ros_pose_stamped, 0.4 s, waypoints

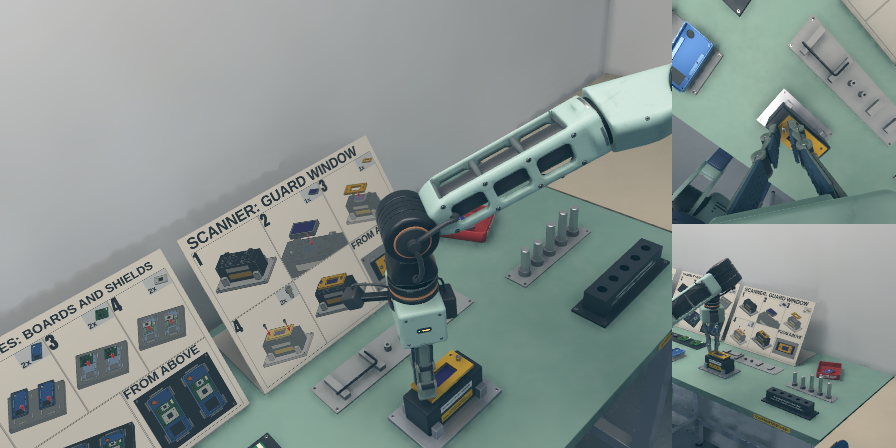R 472 113 98, 0 0 -100, 87 -49 0, 16. Camera 27 461 793, 71 -41 -57, -59 -79 -16
pose: {position: {x: 0.4724, y: 0.1128, z: 0.0981}, orientation: {x: 0.864, y: 0.503, z: 0.001, w: 0.000}}
gripper: {position: 0.0164}

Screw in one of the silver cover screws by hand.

pose: {position: {x: 0.4725, y: 0.1124, z: 0.0976}, orientation: {x: 0.539, y: 0.842, z: -0.001, w: 0.005}}
